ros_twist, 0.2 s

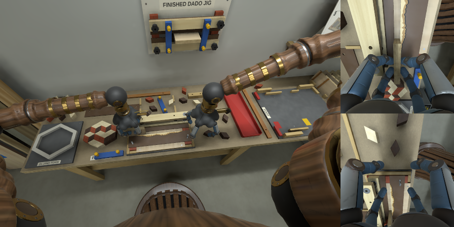R 449 -217 93, 0 0 -100, -70 71 0, 102, tips 0 -61 179, 60 0 179, 0 60 179, -61 0 179. L 496 156 71, 0 0 -100, -71 -70 0, 26, tips 0 23 178, 23 -1 177, 2 -22 178, -22 1 178. Base. Camera 107 -9 783, 55 -7 -83, -13 -99 0

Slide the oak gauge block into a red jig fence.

right_twist: {linear: {x: 0.000, y: 0.000, z: 0.000}, angular: {x: 0.00, y: 0.00, z: 0.00}}
right_gripper: {position: 0.102}
right_thumb: {thumb_x: 0.000, thumb_y: 0.000, thumb_z: 0.000}
right_index: {index_x: 0.000, index_y: 0.000, index_z: 0.000}
right_middle: {middle_x: 0.000, middle_y: 0.000, middle_z: 0.000}
right_ring: {ring_x: 0.000, ring_y: 0.000, ring_z: 0.000}
left_twist: {linear: {x: -0.002, y: 0.001, z: -0.001}, angular: {x: 0.00, y: 0.00, z: 0.00}}
left_gripper: {position: 0.024}
left_thumb: {thumb_x: 0.000, thumb_y: 0.019, thumb_z: 0.005}
left_index: {index_x: 0.026, index_y: -0.013, index_z: 0.011}
left_middle: {middle_x: 0.017, middle_y: -0.028, middle_z: 0.013}
left_ring: {ring_x: -0.030, ring_y: 0.014, ring_z: 0.013}
cmd_vel: {linear: {x: 0.000, y: 0.000}, angular: {z: 0.00}}
